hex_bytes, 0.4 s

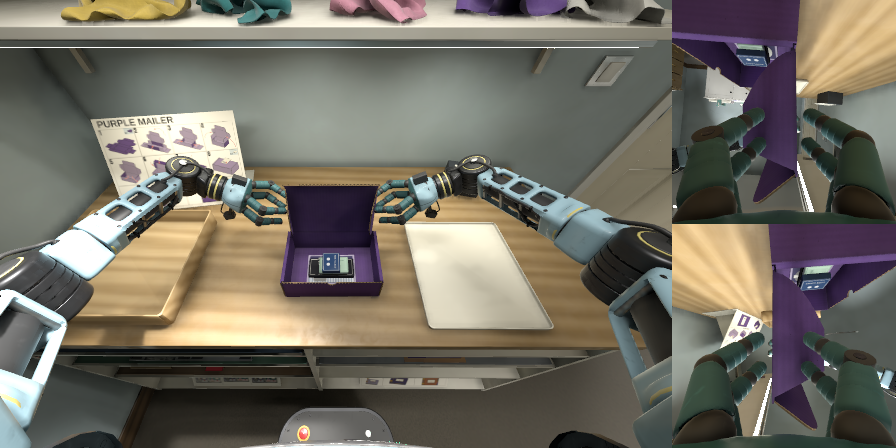R 112 430 433, -91 42 -5, 2 -8 -100, 39, tips 19 -28 131, 19 28 131, -19 27 131, -19 -28 131. L -138 429 430, 91 42 -2, -1 7 100, 39, tips 18 28 131, 19 -28 131, -19 -28 131, -19 28 131. Base. Head 0 49. Camera 611, 0 75 66, 100 0 0

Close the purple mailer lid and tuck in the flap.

77180294D800800800A5080080080080080080080080580D800800800768805953800800800A5B800800800800800800800800800800800800800800800800800
